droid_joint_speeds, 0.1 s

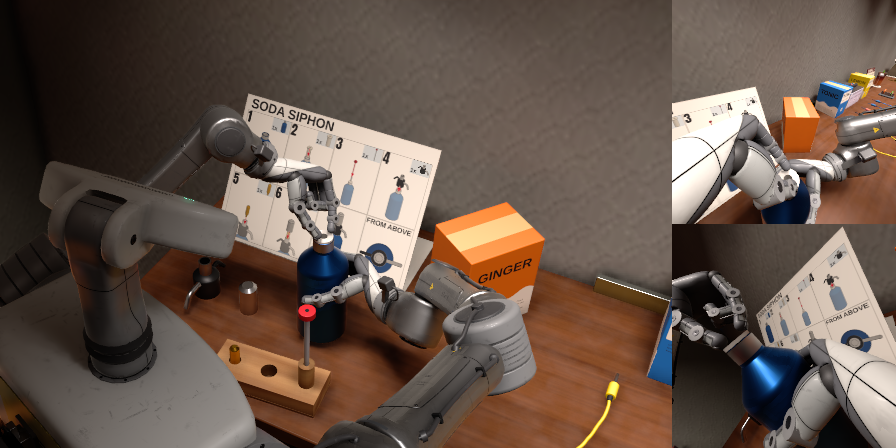R joints 83 10 -107 53 -139 -35 -49, 573 270 126, -58 77 -26, 80 60 0, 77, tips 10 -1 133, 25 94 136, 7 91 137, -10 95 132. L joints 23 44 7 104 -109 83 -150, 587 258 244, -7 -59 -80, -100 6 4, 7, tips 15 -31 134, 17 -61 135, 7 -49 68, -11 -46 60. Torso joints 811. Base. Camera -215 -567 1212, 54 54 -64, 72 -69 3

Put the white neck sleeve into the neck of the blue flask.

[0.00, 0.00, 0.00, 0.00, 0.00, 0.00, 0.00, 0.40, 0.000, 0.000, 0.000, 0.000, 0.000, 0.000, 0.000, 0.000, 0.000, 0.000, 0.000, 0.000, 0.01, 0.01, 0.00, 0.00, 0.01, 0.01, 0.01, 0.78, -0.005, 0.089, 0.006, -0.005, -0.117, 0.009, 0.000, 0.000, 0.033, 0.005, 0.017, 0.029, 0.000, 0.000, 0.000, 0.00]
